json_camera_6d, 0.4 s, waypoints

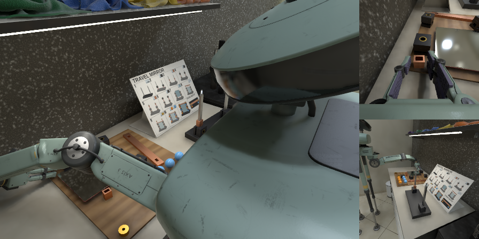R -488 183 843, 42 6 90, 87 25 -42, 38. Base. Camera 625, 1 -87 -50
{"arm": {"position": [-0.488, 0.183, 0.843], "rotation": [0.253, -0.966, -0.059, 0.870, 0.254, -0.424], "gripper": 0.038}, "base": [0.000, 0.000, 0.000]}

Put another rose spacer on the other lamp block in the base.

{"arm": {"position": [-0.488, 0.183, 0.843], "rotation": [0.253, -0.966, -0.059, 0.869, 0.254, -0.424], "gripper": 0.013}, "base": [0.000, 0.000, 0.000]}
